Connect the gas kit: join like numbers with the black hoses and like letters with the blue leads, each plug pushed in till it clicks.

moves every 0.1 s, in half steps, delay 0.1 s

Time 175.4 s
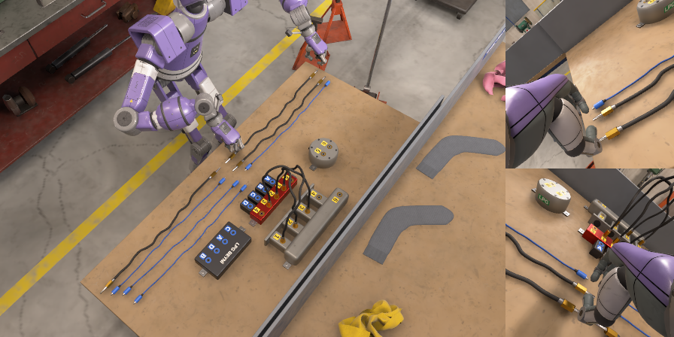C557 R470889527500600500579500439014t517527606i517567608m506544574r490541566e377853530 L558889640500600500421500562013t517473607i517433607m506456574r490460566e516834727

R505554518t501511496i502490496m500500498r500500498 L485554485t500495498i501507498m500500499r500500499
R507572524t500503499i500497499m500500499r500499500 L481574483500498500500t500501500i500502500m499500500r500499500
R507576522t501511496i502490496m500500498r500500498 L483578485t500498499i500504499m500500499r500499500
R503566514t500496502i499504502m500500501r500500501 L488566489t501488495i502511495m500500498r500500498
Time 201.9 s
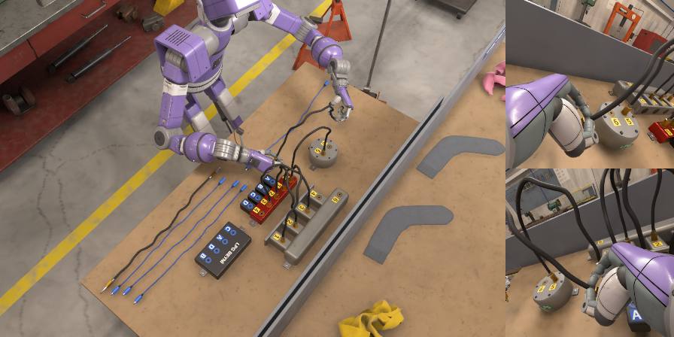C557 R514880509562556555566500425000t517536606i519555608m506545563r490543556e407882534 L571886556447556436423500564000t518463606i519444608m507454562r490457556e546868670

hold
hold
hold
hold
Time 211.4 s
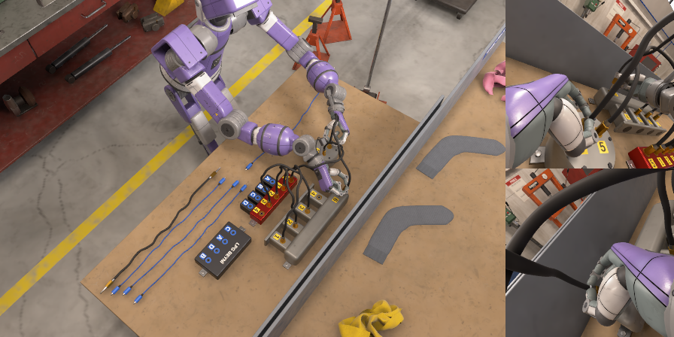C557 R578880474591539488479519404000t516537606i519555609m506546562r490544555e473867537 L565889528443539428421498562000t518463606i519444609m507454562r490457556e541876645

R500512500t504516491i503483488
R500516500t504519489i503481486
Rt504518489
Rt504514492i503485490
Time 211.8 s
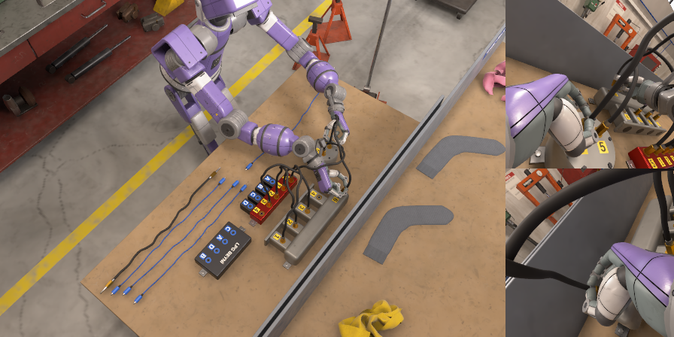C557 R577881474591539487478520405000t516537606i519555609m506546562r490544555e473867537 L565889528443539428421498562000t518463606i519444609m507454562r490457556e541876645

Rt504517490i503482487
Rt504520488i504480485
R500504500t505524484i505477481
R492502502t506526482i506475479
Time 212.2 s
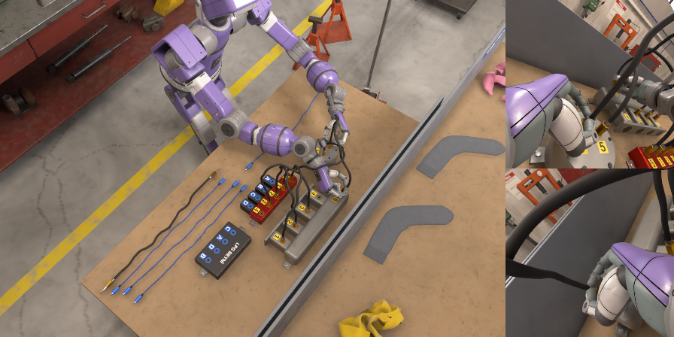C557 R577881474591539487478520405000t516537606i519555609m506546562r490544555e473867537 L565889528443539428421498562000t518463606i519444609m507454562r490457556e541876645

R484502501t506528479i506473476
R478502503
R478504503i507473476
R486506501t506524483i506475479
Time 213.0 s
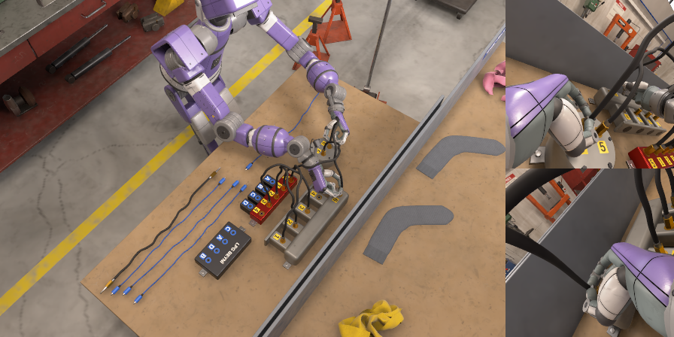C557 R573882474592538487479520404000t515537606i519555609m506546562r490544554e468871537 L565889528443539428421498562000t518463606i519444609m507454562r490457556e541875645

R500532502t507528479i507473475m500500501e494504500
R494538504r500499501
R490548506
R488558507
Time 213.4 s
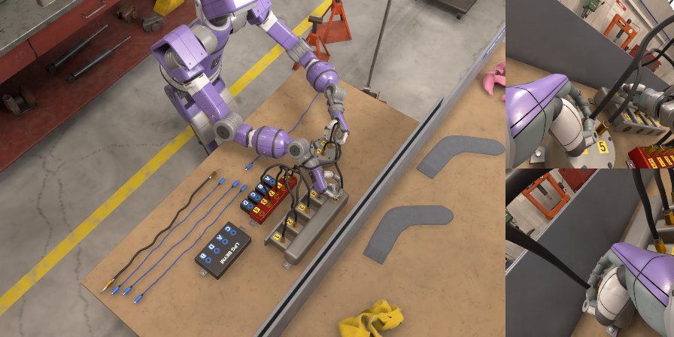C557 R573884475592537487479519404000t516538605i519555609m506546562r489544555e468871537 L565889528443539428421498562000t518463606i519444609m507454562r490457556e541875645

R486564507
R486552507
R486544507
R492528502
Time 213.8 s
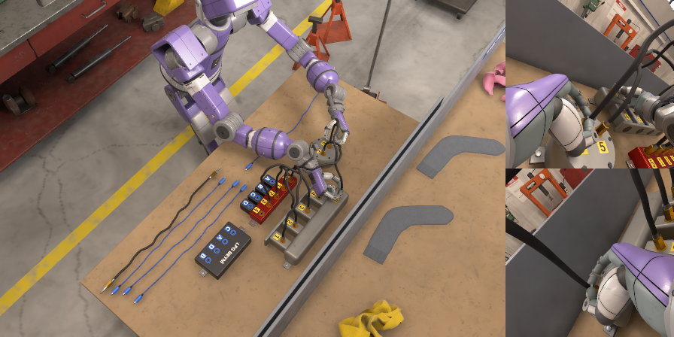C557 R573887475592536488480519404000t516539605i519556609m506546563r489543556e468872538 L565889528443539428421498562000t518463606i519444609m507454562r490457556e541875645

R496512498
R498508498
hold
hold
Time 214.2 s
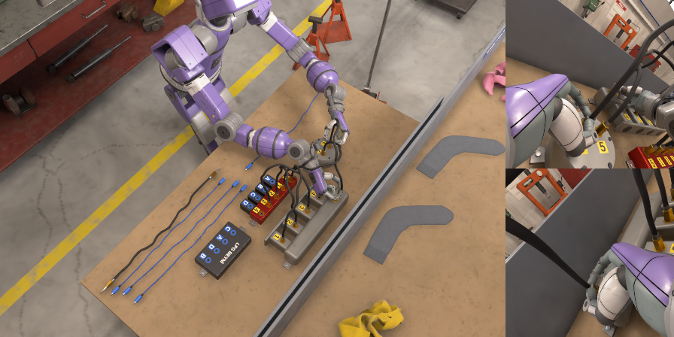C557 R573887475591539488479520404000t516539605i519556609m506546563r489543556e468872538 L565889528442539428421498562000t518463606i519444609m507454562r490457556e541876645

R496508498498500500500t506524482i506474478m500499501r500500501 L504506504t504475481i506525479m500501501
R498506498494500502500t504512493i503487489m500499505r501499504 Lt501487492i502512490m500501505r500502504
R498506498490502504500t502495500i499505497m500499507r501498508 L504506504500500500500t499504499i499495498m500501507r500503507
R498508500486502505500t502488503i499512499m500498509r500499507 L504506504500500498500t499512502i498488499m500501510r500501506
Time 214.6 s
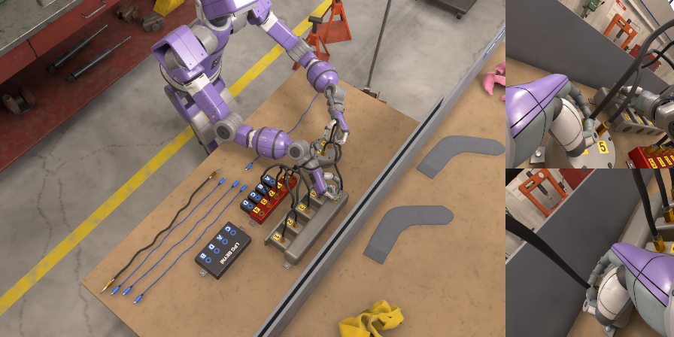C557 R573887475591538487479518404000t516538605i519556609m506545564r489543557e468872538 L565889528442539428421498562000t518463606i519444609m507455564r490457557e541876645

R496506500484500505500t502486503i499514499m500500503r500499506 L504502504t498514502i497487499r500501506
R494502502482500505500t501488503i498513501m500500502r500499504 L504500504498500498500t498513503i497488501r500500504
R488494507484500505500t500496499i499504500m500500503r500500502 L506494508498500498500t499504499i499496500m500500502
R481490517490500506500t500501498r500500501 L509492516500500498500t500499498
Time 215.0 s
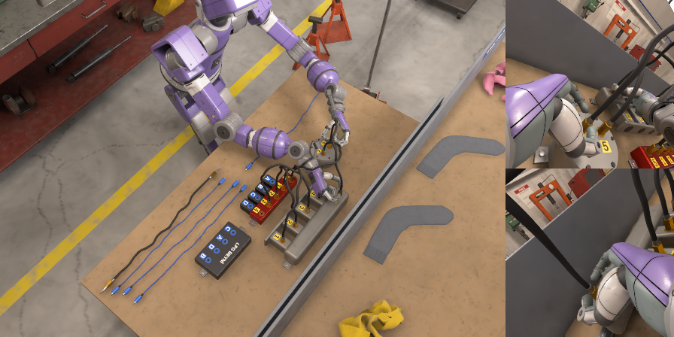C557 R572887474590540482478505403017t518525608i517569607m506544571r490541565e467873539 L566889529443539428421499562017t517476608i517431607m507456573r490460565e540876646

R476488535496498508500t500509496i501493498m500500502r500500499e468518497 L509490522504500496500t501490497i501508498m500500499r500500499
R476488553501498512500t500503499i500498500m500500501r500499500e461514484 L503492524508500494500t500498499i500502500m499500500r500500501
R475488571503496518500t500505499i501495499m500500499e463506476 L493496520510500490500t500493498i501506498m500500499r500500499
R472492585505494522500t501512496i502488495m500500497r500500498e467508485 L485500517515502489500t501486494i502513494m500500497r500500498
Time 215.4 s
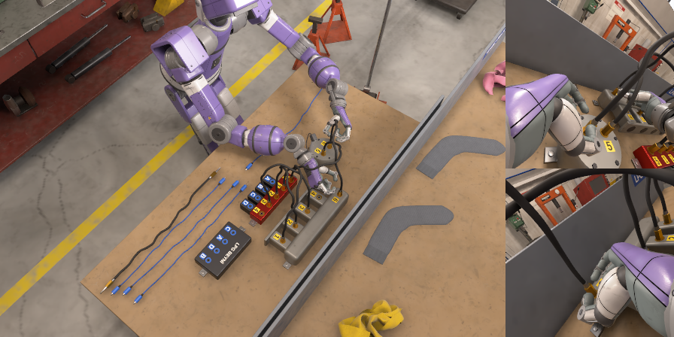C557 R568885481587544480478500402011t518529605i517566606m506543574r490540565e461877538 L568887533444543429421500562011t517471605i518435607m506456573r490460565e542874650

R462488582505490524500t499498500i500498500m500501500r500501500e472516503 L481500515517502487500t500501500i500502500m500500501r500501500
R449488578505488526500t499495502i499504502m500500501r500500501 L481500515517502487500t500506502i499495502r500500501
R433486563505484526500t499491503 L479498515517500487500i498491504m500500502r500500502
R424486551503482524500 L477500515517500487500i499495502m500500501
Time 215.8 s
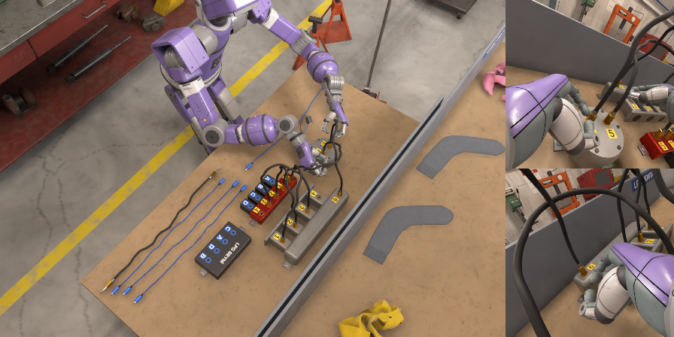C557 R559883499579560487484499401008t517531605i518563606m506544573r490541565e454880537 L564887537448556435422500562006t517468604i518438606m506457574r490460565e544872654

R420488535503482522500e441504473 L479502515517502487500
R425490523503482520500e441496469 L483500513515502489500
R443492512501486514500 L490500510510500492500
R462496504500490510500 L492500506508500494500
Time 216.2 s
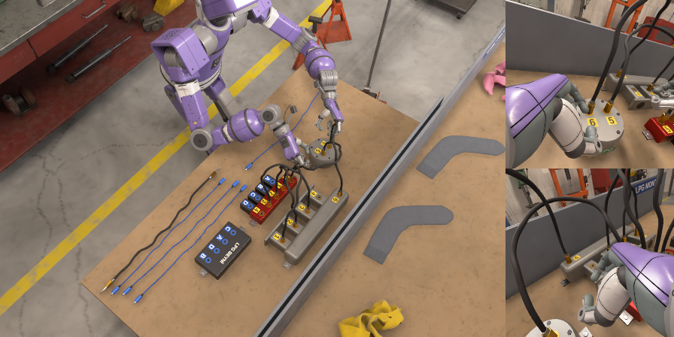C557 R542880507570572498497500400014t517527606i517567608m506543574r490540566e442882533 L560888541454567442422500563013t517473606i517433608m506457574r490460566e545871656

R484498501
R494500500502498502500
hold
hold
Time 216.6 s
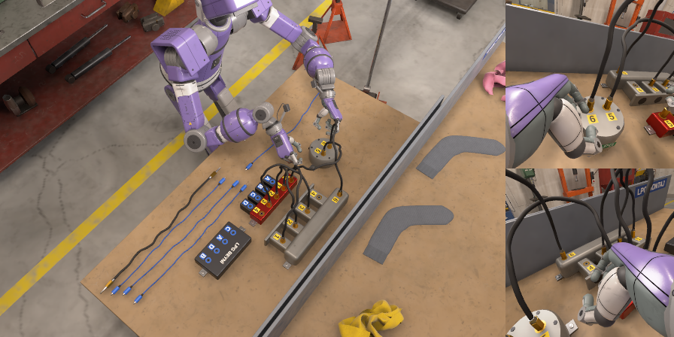C557 R537880508567575501502500400014t517527606i517567608m506543574r490540566e438881531 L559888542456571445422500562013t517473606i517433608m506457574r490460566e545871656

hold
hold
hold
R500498498
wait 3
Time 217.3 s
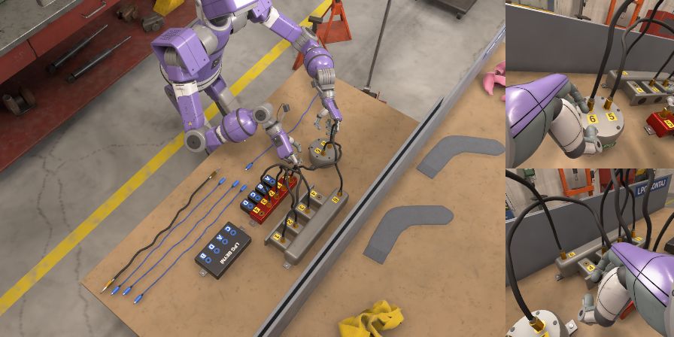C557 R537880508566575501502500400014t517527606i517567608m506543574r490540566e438881531 L559888542456571445422500563013t517473606i517433608m506457574r490460566e545871656

hold
B498497500
B497493500
L498500500 B496490500
B495487500
B493483500
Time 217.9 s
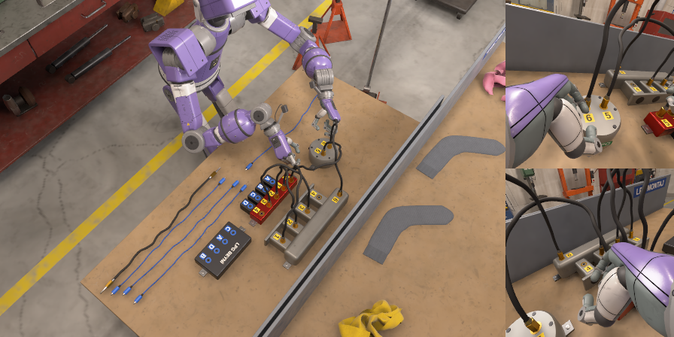C557 R534880507566575501502500400014t517527606i517567608m506543574r490540566e435881530 L557888540456571445422500563013t517473606i517433608m506457574r490460566e543871655

B492480500
R498500500 B491478500
B490475500
B489472500
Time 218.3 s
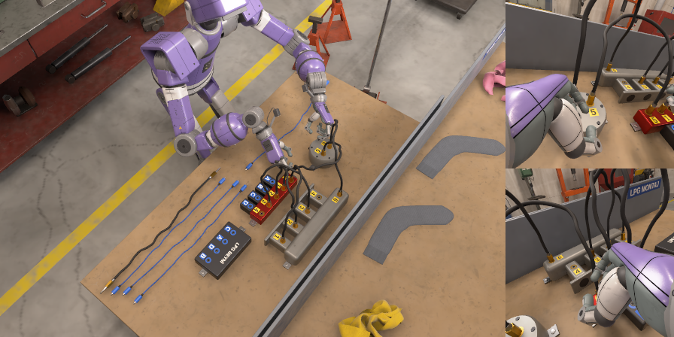C557 R526880502566575501502500400014t517527606i517567608m506543574r490540566e428881525 L549888536456571445422500563013t517473606i517433608m506457574r490460566e535871650

B488470501
B487468501
B486466500
B485464500
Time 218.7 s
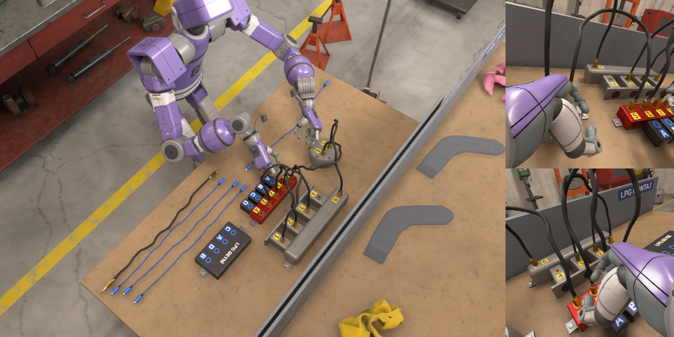C557 R515880496566575501502500400014t517527606i517567608m506543574r490540566e416881518 L537888529456571445422500562013t517473606i517433608m506457574r490460566e523871644

B485463500
B485462500
B484462500
B484462500
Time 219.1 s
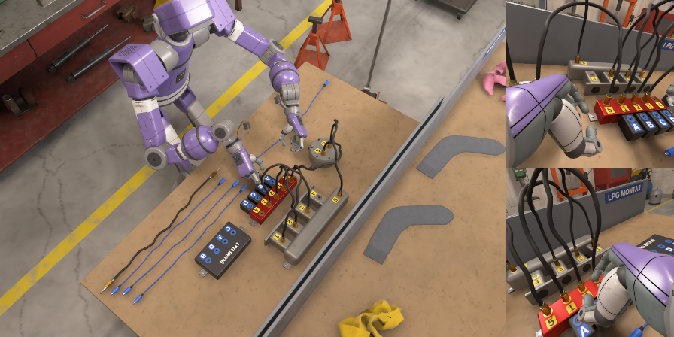C557 R499880487566575501502500400014t517527606i517567608m506543574r490540566e401881510 L522888521456571445422500562013t517473606i517433608m506457574r490460566e508871635

B484461500
B484460501
B484460501
B485462500
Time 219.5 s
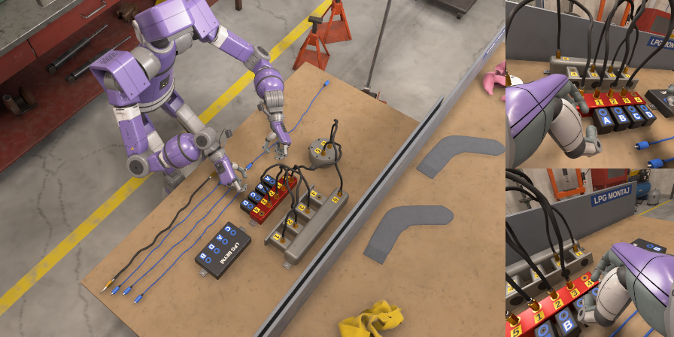C557 R484880479566575501502500400014t517527606i517567608m506543574r490540566e385881501 L506888512456571445422500562013t517473606i517433608m506457574r490460566e492871626

B485464500
B485465500
B487467500
B488468500
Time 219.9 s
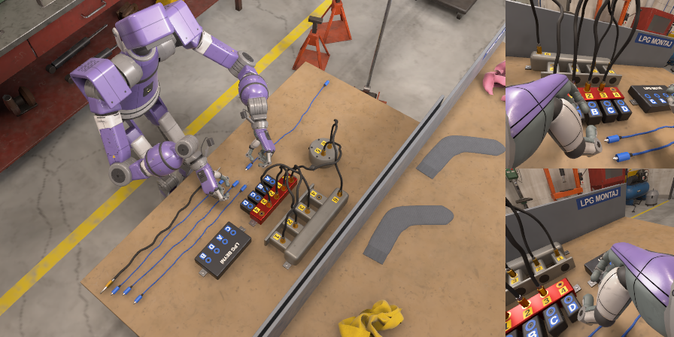C557 R468880470566575501502500400014t517527606i517567608m506543574r490540566e369881493 L491888504456571445422500562013t517473606i517433608m506457574r490460566e476871618

B488470500
B489473500
B490475501
B491478501
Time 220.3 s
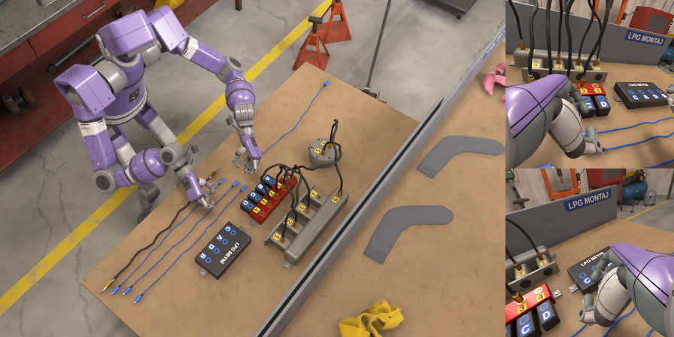C557 R456880463567575501502500400014t517527606i517567608m506543574r490540566e357881486 L479888497456571445422500562013t517473606i517433608m506457574r490460566e464871611

B492481500
B493484500
B495487500
B496491500
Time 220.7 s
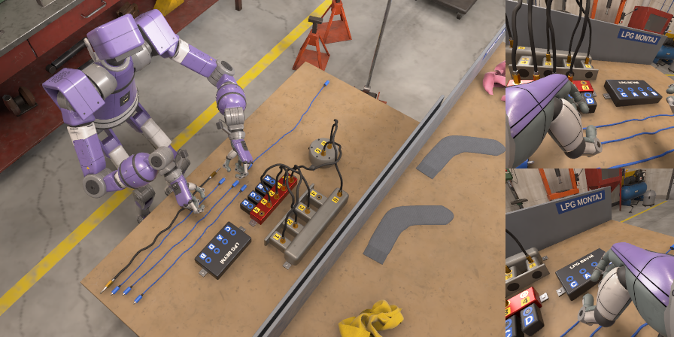C557 R448880459566575502502500400014t517527606i517567608m506543574r490540566e349881481 L471888492456571445422500562013t517473606i517433608m506457574r490460566e456871607

B498494500
hold
hold
hold
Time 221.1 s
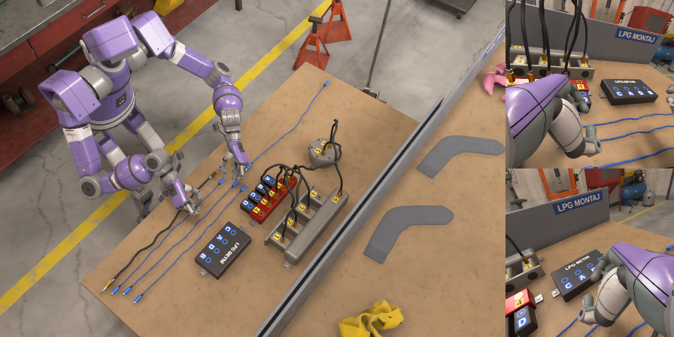C557 R445880457567575502502500400014t517527606i517567608m506543574r490540566e347881479 L468888491456571445422500562013t517473606i517433608m506457574r490460566e453871605

hold
hold
R486498497500496502500 L498500502502500498500
R470498495500492506500 L494500506506500496500
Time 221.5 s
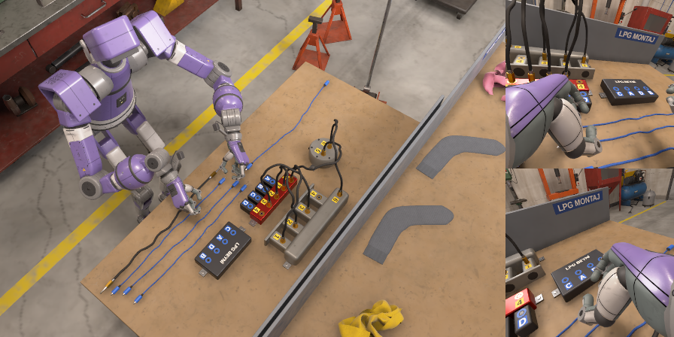C557 R446880457566575502502500400014t517527606i517567608m506543574r490540566e347881480 L468888491456571445422500562013t517473606i517433608m506457574r490460566e454871605

R446498488499486512500 L490500510510500492500
R429498481497482516500 L485500511513500489500
R415496470497476520500 L481498513515502487500
R412498460497474522500e404452458 L479498515519502485500
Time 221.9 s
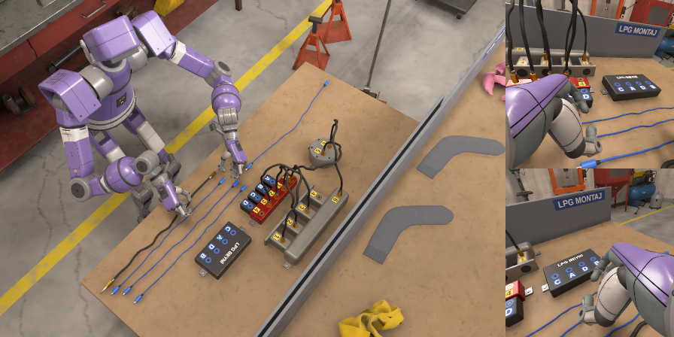C557 R435880455560580507511500401014t517527606i517567608m506543574r490540566e336878475 L466888493460576449422500562013t517473606i517433608m506457574r490460566e454870605

R412502450495474520500e402442462 L481498515519500485500
R415506440495474520500 L483500513519500485500
R421506436495474520500 L481502513519502487500
R425506431493474520500 L483498511517502487500
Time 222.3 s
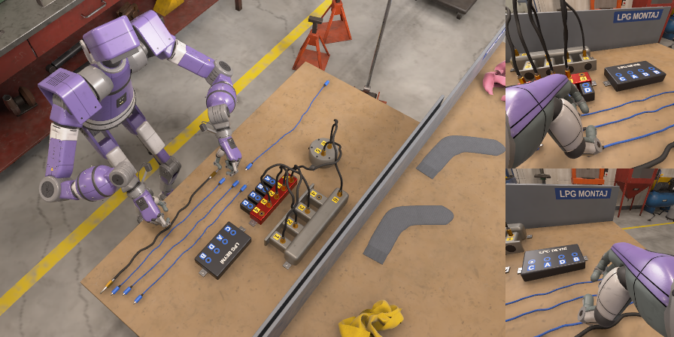C557 R415880445545588514531500405014t517527606i517567608m506543574r490540566e316867467 L463889497469586461422500562013t517473606i517433608m506457574r490460566e455869604

R429510427491474520500 L483500513519502487500
R433512425491474518500 L483498513519502487500
R435514425491474518500 L485500511517500485500
R435514421489474518500 L485500511517500485500
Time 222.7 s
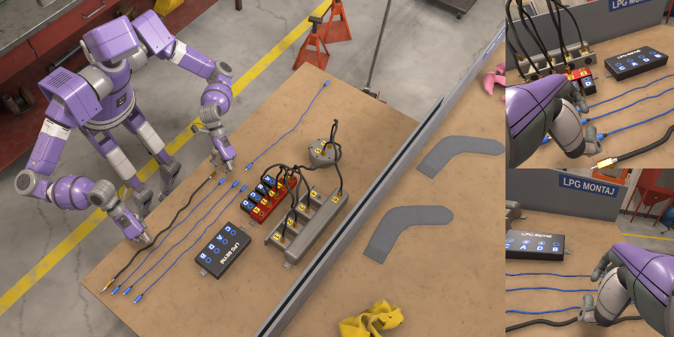C557 R399883429529594516549500413014t517527606i517567608m506543574r490540566e302853464 L459888500478594473423500563013t517473606i517433608m506457574r490460566e457867601

R435514419487474517500 L485500511519502487500
R435512421485474517500 L483500511519502487500
R435514423485476515500 L485500511517502487500
R433514423485476515500 L485500511517500487500
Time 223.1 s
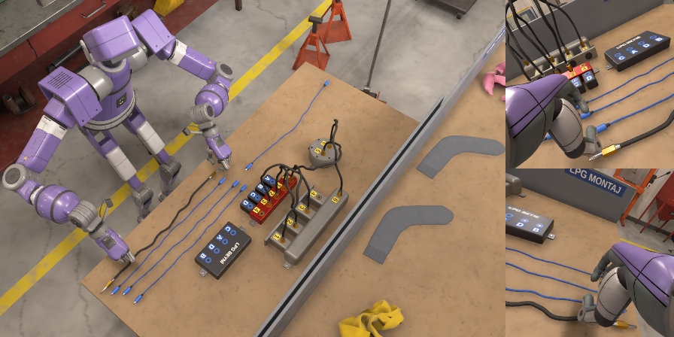C557 R385886412514598512565500424014t517527606i517567608m506543574r490540566e297845462 L456889503488598485423500564013t517473606i517433608m506457574r490460566e458866597

R437512429485476513500 L486500509517500487500
R445508440485478511500 L488500507515502489500
R458506456490482510500 L490500506510502490500
R473504473494488508500 L496498504506500494500
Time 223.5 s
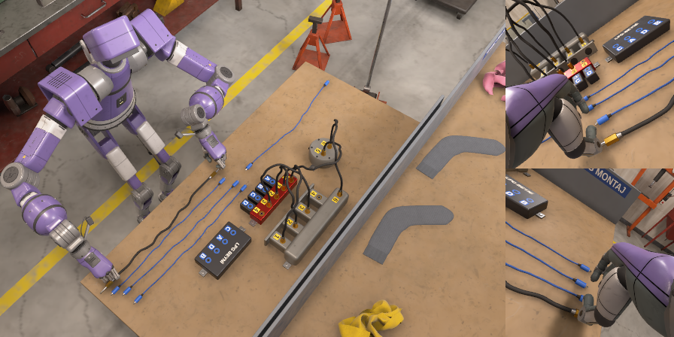C557 R371888396503600503577499436014t517527606i517567608m506543574r490540566e298843462 L454889506497600497424500565013t517473606i517433608m506457574r490460566e458864592

R487504487
hold
hold
hold
R502526510t500502499i500498499 L490526496i500501500e496506500
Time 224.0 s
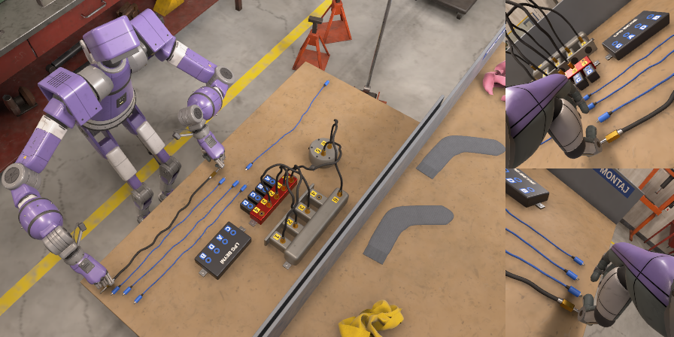C557 R367889392500600501580500441014t517527606i517567608m506543574r490540566e299843461 L453889506500600500424500565013t517473606i517433608m506457574r490460566e458864591

R503554518t501511496i502490496m500500498r500501498 L480554491t500493498i501507497m500500498r500500499e486518499
R503576520t500503499i500497499m499500500r500500499 L477574487t500498500i500502500m500499500r500501500e478528499
R501576518t501511496i502490496m500500498r500500498 L479574487t501494499i501506498m500500499r500500499
R501566512t500496502i499504502m500500502r500500501 L488554493t501487495i502512495m500500497r500500497
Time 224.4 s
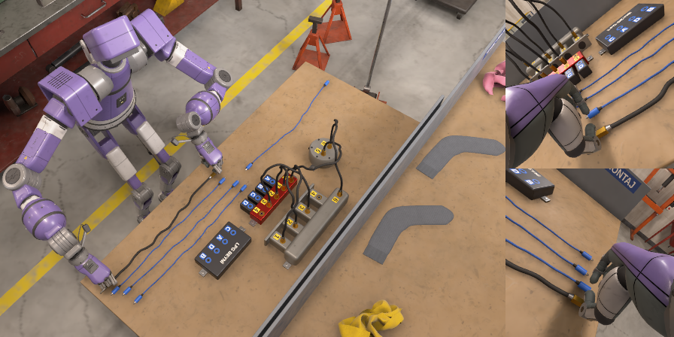C557 R368898395500600500580500440004t517533604i518561605m506543573r490541565e298846463 L450898504500600500424500565008t517470605i518437606m506457573r490460566e455867591

R500546504i499503502r500500501 L496526500t500500501i500502500m500500501r500499500
R500526500 L498512500t500504502i499495502r500500501
R498510500 L500510500m500500502
R490506508 L500510500m500500501
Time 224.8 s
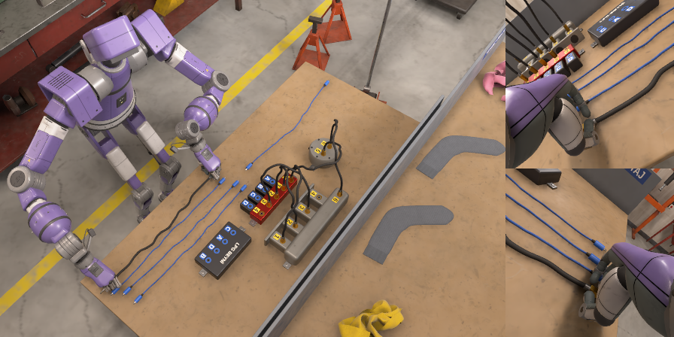C557 R368909397500600500580500441008t518530606i518563607m506543574r490540566e299851464 L448906504500600500424500565003t518466605i518441606m506456574r490460565e453871591

R483506513i500502501 L500510500
R493506514 L500510500
R506504508i500501501 L500510498
R508502504500500500500
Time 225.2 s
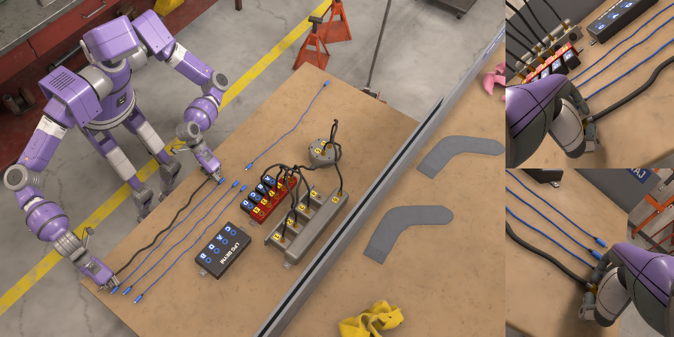C557 R366910399500600500580500440010t518529606i518565608m506543575r490540566e296850465 L448908504500600500424500565009t518470606i518436607m506456574r490460566e452871592

hold
hold
hold
R500502500500502500500 L500504500
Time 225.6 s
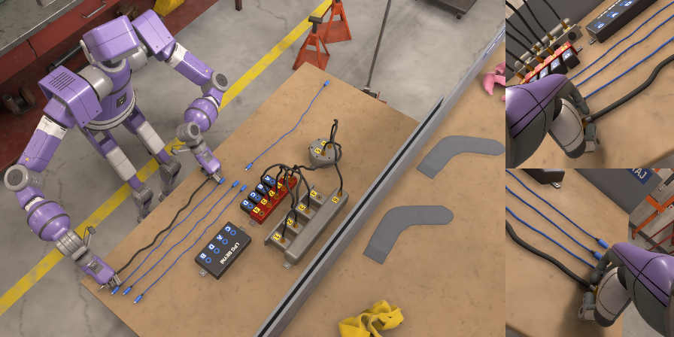C557 R367910399500600500580500440010t518529606i518565608m506543575r490540566e296850465 L448909503500600500424500565009t518470606i518436607m506456574r490460566e452872592

Rt500502501i500497500 L500508500t500497500i500502500
R500504500500502500500t500505501i500495500 L500508502t500495500i501504501
R500504500i501494499 L500504500i501504500
R500504500t500503500i501494500 L500502500i501505500
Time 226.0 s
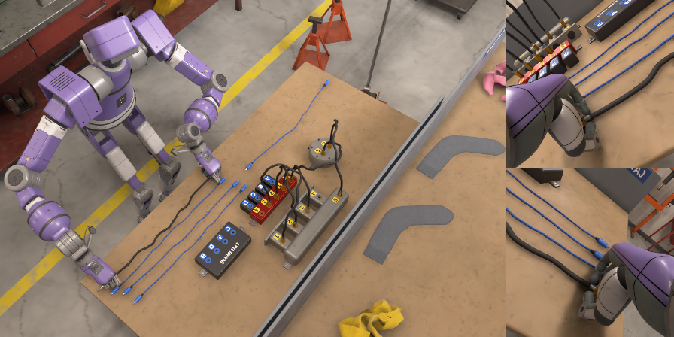C557 R367910399500600500579500439005t518532607i518562608m506543575r490540566e296850466 L448910504500600500424500565005t518467606i518438608m506456574r490460566e452872592

Ri501495500 L500502500i500505500
Rt500501499i500495500 Lt500499500i500505500
Rt500498499i500499499 Lt500502500i500500499
Rt501508496i502491495m500500498r500500499 Lt501491494i502509494m500500498r500500499
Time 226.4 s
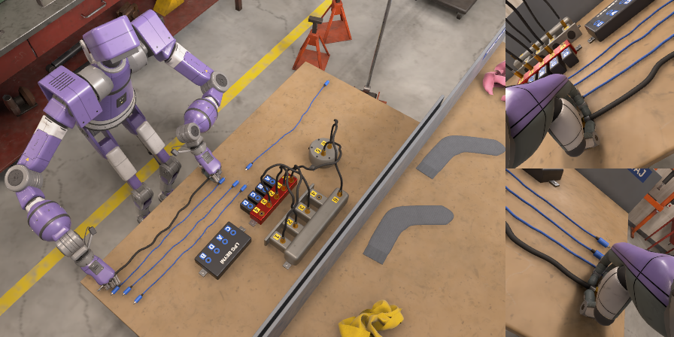C557 R367911399500600500579500439001t518534607i518557608m506543575r490540566e296850466 L448911503500600500424500565001t518466607i518442608m506456574r490460566e452872592

Rt502517491i504484490m500500497r500500497 Lt502479486i504520486m500500497r500500497
R500494500t503522487i504480486m500500497 L500496500t504472480i506525481
R500490500i504480486m500500497r500500497 L500490500m500500497r500500497
Rt503521486m500500497r500500497 Lt503476483i505522484m500500497r500500497
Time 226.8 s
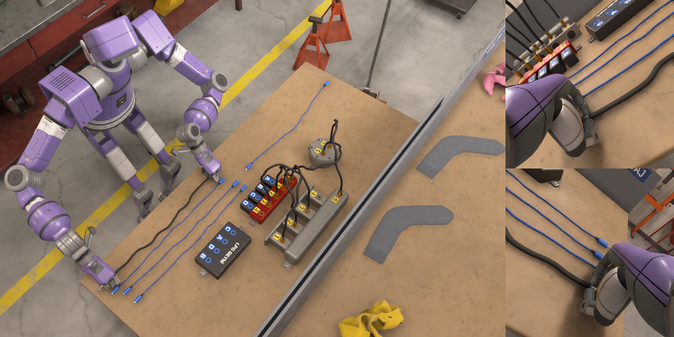C557 R367910399500600500579500439000t518536605i519555607m506543572r490540563e296850466 L448910504500600500424500564000t519463605i519445606m506456572r490460563e452872592

Ri505480486m500500497 Lt502479487i504519488m500500497
Rt503521486m500500497r500500497 Lt502483490i504517490m500500497r500500497
Ri505479485m500500497r500501497 Lt501487493i503514493m500500497r500499497
Li503513493m500500497
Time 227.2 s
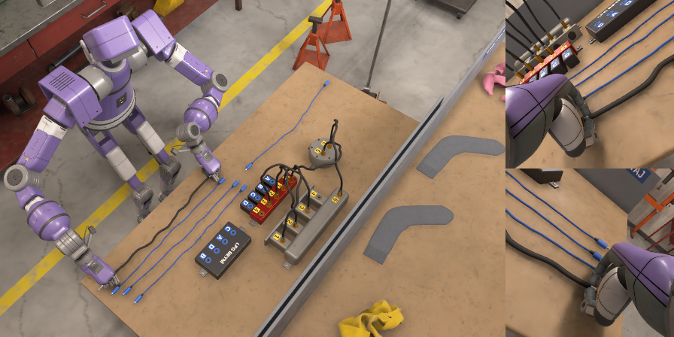C557 R367910399500600500579500439000t518536605i519555607m507543568r490540560e296850465 L448910504500600500424500565000t518463606i519444607m507456568r490460560e452872592

R500498500502500498500t503522486m500500497r500501497 L500498500498500502500m500500497r500499497
R500494500506500494500 L500494500494500504500
R500490502512500491500 L500490500488500509500m500499497r500499498
R502486502519500487500m500501498r500501499 L498488498481498515500
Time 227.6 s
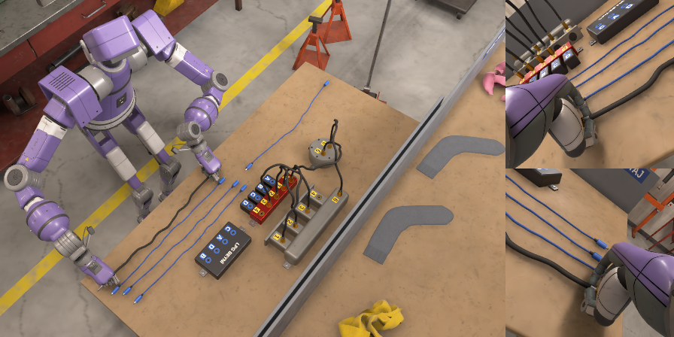C557 R367909399503600503579500439000t518537606i519555607m507543565r490542557e296850465 L448909503498600496424501565000t518464606i519444607m507456565r490459556e452872593

R502484502525500481500 L498486498477498521500e504500536
R504482502529500477500 L498482496473500523500
R506480506529500477500 L496480494471498523500
R508478508529500477500t503523484i505477483m500501499r500501500 L494478492471498525500
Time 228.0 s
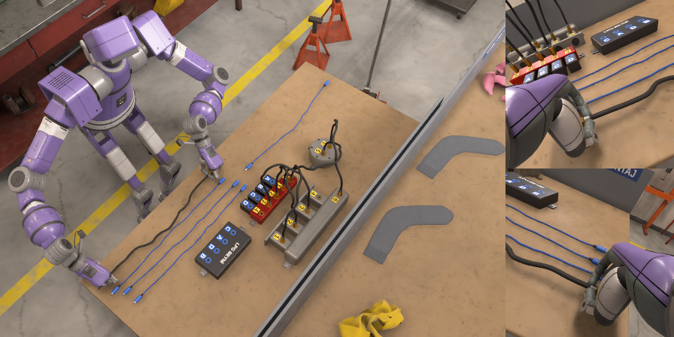C557 R368905401517596522579500439000t518537606i519555608m507544563r490542556e299852465 L447905502483596479423500564000t518464606i519444607m507455563r490458556e452872600

R508480510529500477500 L492478492471498525500
R511478515529502477500 L492478492471498523500
R525478523529502479500i505477483 L500478494473496521500
R539478530523500483500 L510478500477494519500
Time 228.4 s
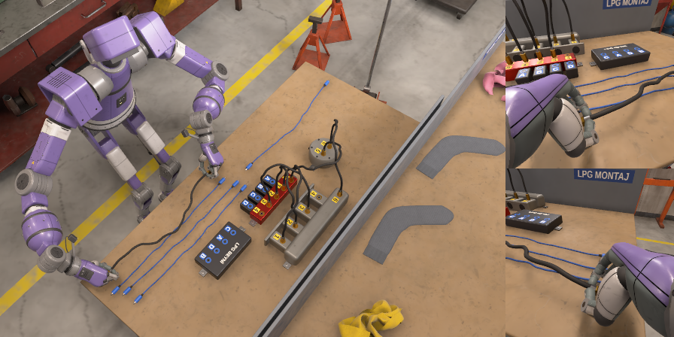C557 R371900404533585542579500438000t518536606i519555608m507545562r490543556e303855464 L445900499467585459422500562000t518464606i519444607m507455563r490458556e451874608

R556482538519500485500 L522482509479492515500
R570482547517500489500 L531484517483490511500e502490538
R580484556514500491500e506514506 L539484522488488509500
R588486558510500490500 L545482524488488507500
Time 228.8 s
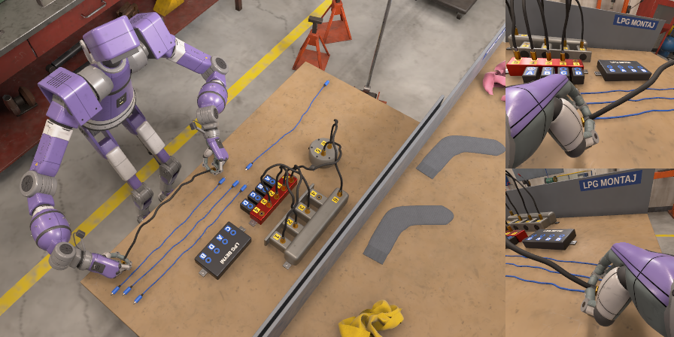C557 R384895414541574553579501439000t518536606i519555608m507545562r490543556e306858465 L450895501462575445418500557000t518464606i519444607m507455563r490458556e450874616

R586488558508500492500t504526481i506475480 L545484522490488506500
R589488560510502492500t504527479i506474478 L545484522490488508500
R587486560510502490500 L543484520490488506500
R587488562508500490500 L541484520490488506500
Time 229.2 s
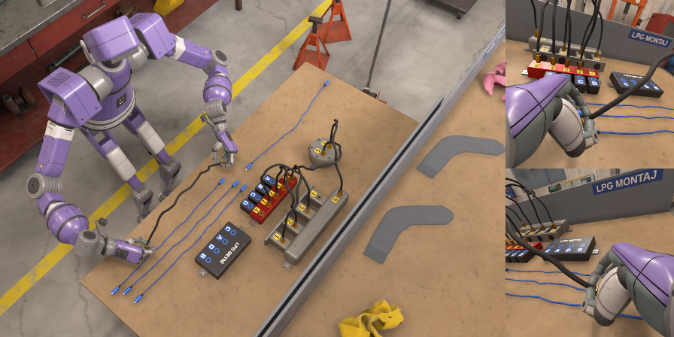C557 R404892427545568558579501438000t518537606i519555608m507545562r490543556e309862466 L460891506464568436413500549000t518464606i519444607m507455563r490458556e450871623

R587490562508500492500 L539484520490488506500
R587490560508500492500 L539484518490488504500
R587490560508500492500 L539486518490488504500
R587490560508502492500 L537486516490488506500
